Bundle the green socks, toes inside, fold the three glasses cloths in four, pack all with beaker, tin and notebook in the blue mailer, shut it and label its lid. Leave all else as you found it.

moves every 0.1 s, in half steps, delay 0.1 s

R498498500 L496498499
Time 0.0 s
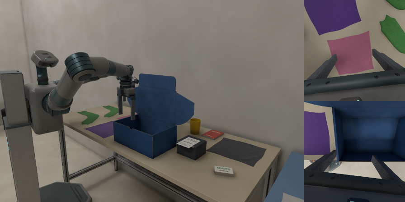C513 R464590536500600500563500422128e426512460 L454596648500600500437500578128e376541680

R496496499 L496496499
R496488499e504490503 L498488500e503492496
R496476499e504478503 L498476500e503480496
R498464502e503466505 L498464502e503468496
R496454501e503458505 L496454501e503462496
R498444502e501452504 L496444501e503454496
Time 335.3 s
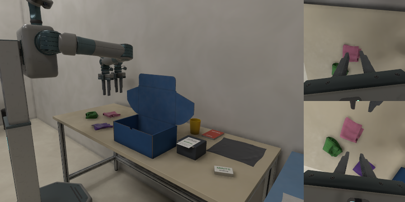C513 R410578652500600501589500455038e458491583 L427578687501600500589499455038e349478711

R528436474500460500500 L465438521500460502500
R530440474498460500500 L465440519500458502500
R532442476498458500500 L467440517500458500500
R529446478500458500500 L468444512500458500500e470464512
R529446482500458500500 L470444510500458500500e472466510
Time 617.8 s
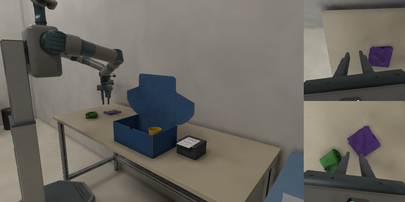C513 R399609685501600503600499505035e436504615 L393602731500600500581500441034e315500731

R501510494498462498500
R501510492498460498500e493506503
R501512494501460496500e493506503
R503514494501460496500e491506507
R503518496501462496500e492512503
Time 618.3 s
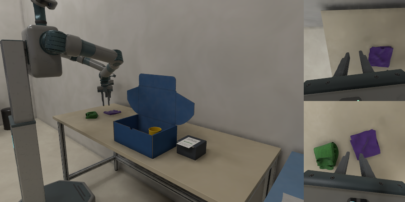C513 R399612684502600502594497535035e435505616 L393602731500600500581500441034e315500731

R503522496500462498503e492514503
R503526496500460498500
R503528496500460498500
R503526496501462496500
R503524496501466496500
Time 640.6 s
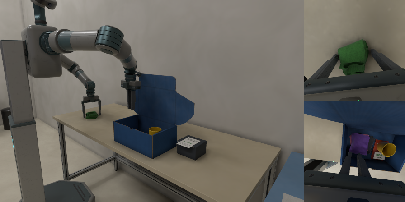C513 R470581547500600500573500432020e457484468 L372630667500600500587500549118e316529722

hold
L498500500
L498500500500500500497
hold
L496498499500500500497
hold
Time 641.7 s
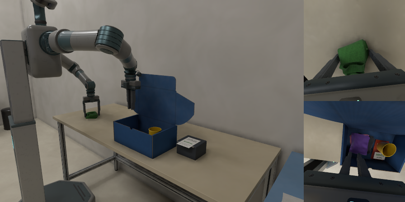C513 R470581547500600500573500432020e457485468 L372630667500600500587500550106e316528722

hold
L498498500500500500497
hold
L498498502500500500497
hold
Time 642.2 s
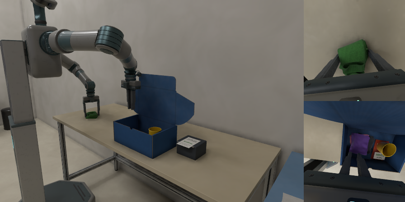C513 R470581547500600500573500432020e457485468 L372630667500600500587500549097e317528722

L498500500500500500497
hold
L496500499500500500497
hold
L496498501500500500497
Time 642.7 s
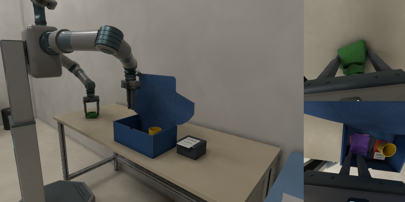C513 R470581547500600500573500432020e457485468 L372630667500600500587500549092e317528722

L498498500
hold
hold
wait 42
L498498502500500500497
hold
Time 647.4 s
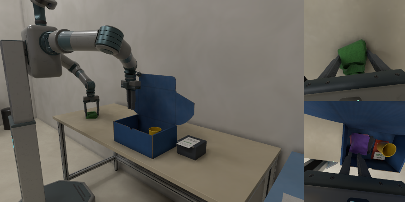C513 R470581547500600500573500432020e457485468 L372630667500600500587500549087e317528722

L498500502500500500497
L498500500
L496500499500500498497
hold
hold
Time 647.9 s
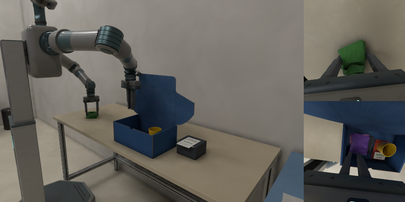C513 R470581547500600500573500432020e457485468 L372630667500600500587500549080e316528722

L498498500
L498498500500500500497
hold
L498498500500500500497
hold
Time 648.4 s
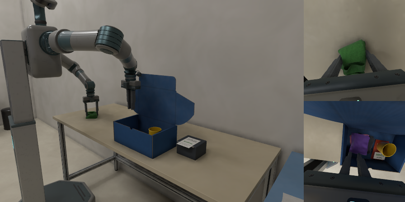C513 R470581547500600500573500432020e457485468 L371630667501600500587499549074e317528722

L498500500500500500497
hold
L498500500500500500497
hold
L498498500500500500497
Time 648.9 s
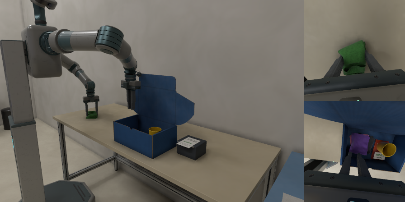C513 R470581547500600500573500432020e457485468 L372630667500600500587500549068e317528722

hold
L498498502500500500497
hold
L498500502500500500497
hold
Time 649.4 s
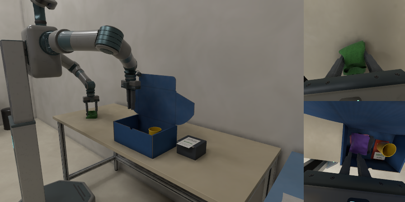C513 R470581547500600500573500432020e457485468 L372630667500600500587500549060e317528722

hold
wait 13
L498498500500500500497
hold
hold
L498500500500500498497
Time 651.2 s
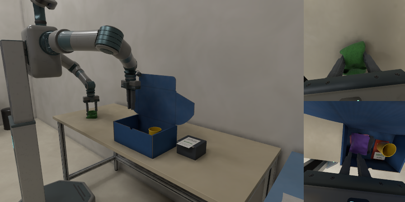C513 R470581547500600500573500432020e457485468 L372630667500600500587500549057e317528722

hold
L496500499500500500497
hold
L498498500500500500497
hold
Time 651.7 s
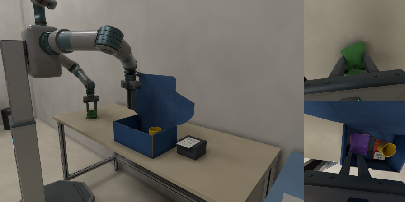C513 R470581547500600500573500432020e457485468 L372630667500600500587500549048e317528722

L498498502500500500497
hold
L498500502500500500497
hold
L498500500500500500497
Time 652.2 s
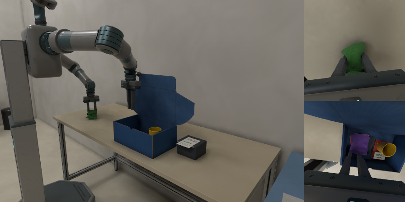C513 R470581547500600500573500432020e457485468 L372630667500600500587500549043e317528722

hold
L496498499500500500497
hold
hold
L498500500
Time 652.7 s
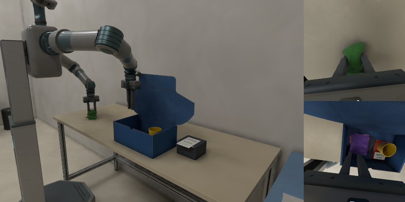C513 R470581547500600500573500432020e457485468 L372630667500600500587500549038e317528722

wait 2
L498498500498500498497
L498494500498498500500
L498486500
L500476502500498500497
L500468502
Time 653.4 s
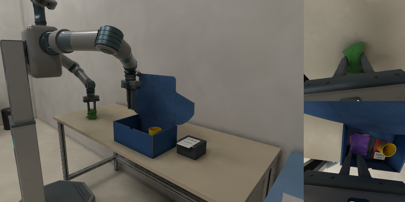C513 R470581547500600500573500432020e457485468 L372628667500600500586500550033e316527722

L502462502
L504460501500498500500
L504462503
L502466500500498500500
L502472502
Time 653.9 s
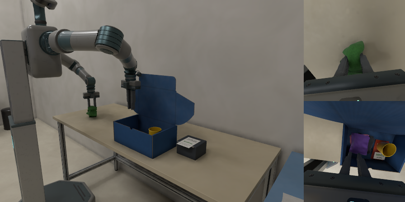C513 R470581547500600500573500432020e457485468 L373620668500600500586500551033e316523724

L502480502
L500488502
hold
hold
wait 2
L502488500
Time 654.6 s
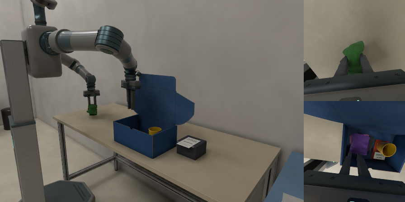C513 R470581547500600500573500432020e457485468 L373618668500600500586500551033e317522725

L508474501500498500497
L518456503
L523442505500496500497
L529434506500496500500
L531432507500496500500
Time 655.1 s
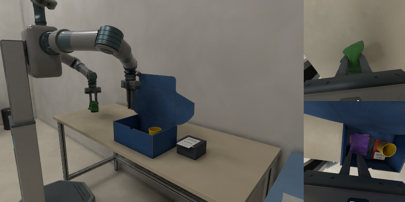C513 R470581547500600500573500432020e457485468 L377609669500600500585500553028e319517726

L536434505500494500500e529458506
L538436505500492500500
L544438506500492500500
L548440507500492500500
L549442507500492500500
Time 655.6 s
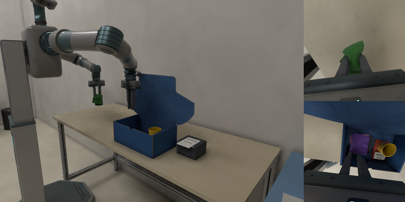C513 R470581547500600500573500432020e457485468 L387594670500600500582500558028e326508726

L550442505498492500500
L548446505500492500500
L544450506500494500500
L536460503500496500500
L524470503500496500500
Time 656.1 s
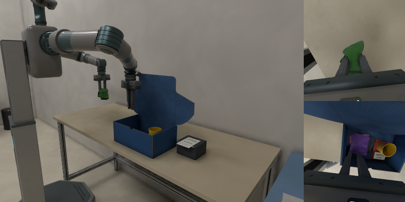C513 R470581547500600500573500432020e457485468 L398583671500600500579500562028e333502725

L510482501
hold
hold
hold
hold
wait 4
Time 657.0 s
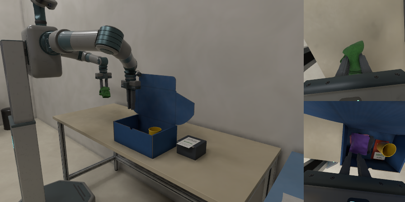C513 R470581547500600500573500432020e457485468 L399581671500600500578500563028e335501725

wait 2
B499499500
B498497501
L498498500 B497496502
B496495502
B496494501
B496493501
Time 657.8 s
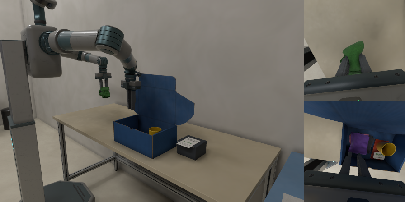C513 R470581546500600500573500432020e457485466 L399581670500600500578500563028e334501722

B495492502
B494492503
B494492503
B494492502
B494492502
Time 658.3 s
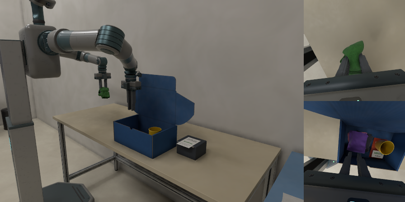C513 R471581542500600500574500433020e458485462 L399581665500600500577500564028e333501717

B495492503
B495492503
B495492502
B495493501
B496494501
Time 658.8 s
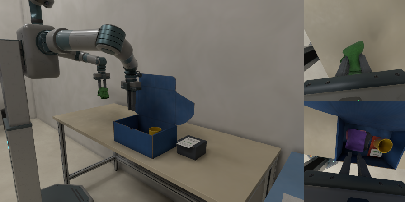C513 R471581538500600500575500433020e460485458 L398581661500600500576500564028e332501712

B497496502
B498497502
B498498501
hold
B500499500
